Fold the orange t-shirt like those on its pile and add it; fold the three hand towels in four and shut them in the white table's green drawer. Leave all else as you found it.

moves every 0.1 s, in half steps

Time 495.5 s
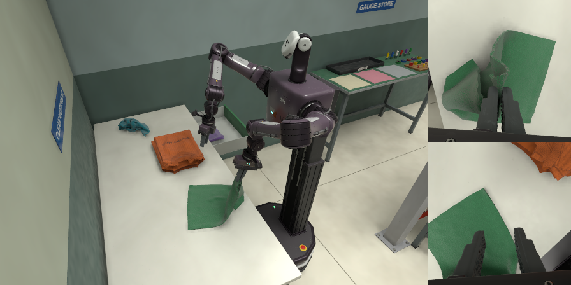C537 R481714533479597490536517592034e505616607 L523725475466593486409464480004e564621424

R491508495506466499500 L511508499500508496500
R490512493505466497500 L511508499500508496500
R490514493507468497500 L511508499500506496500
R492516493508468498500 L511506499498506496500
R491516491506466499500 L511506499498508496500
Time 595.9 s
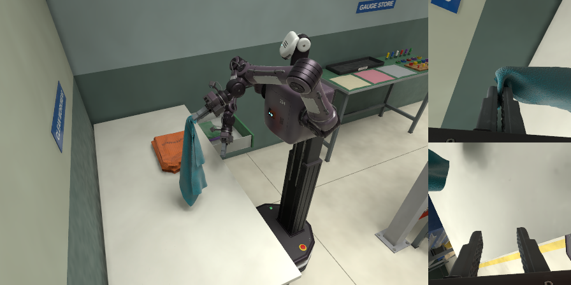C537 R507744543484567428515574566040e536649650 L476645486419547466529584546005e573586454

hold
hold
hold
hold
hold
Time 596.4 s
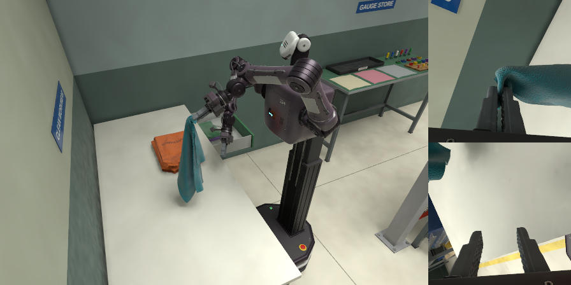C537 R507744543484567428515574566040e536649650 L476645486419547466529584546005e573586454

hold
hold
hold
hold
L505498497
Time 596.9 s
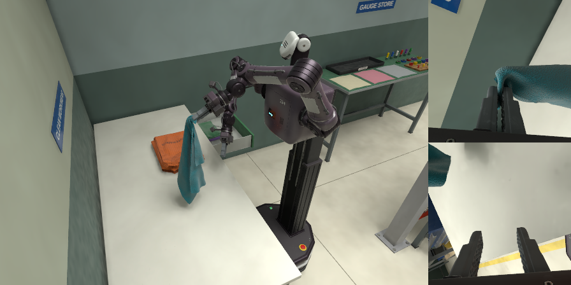C537 R507744543484567428515574566040e536649650 L476645486419547466529584546005e573586454

hold
L504498498
hold
hold
hold
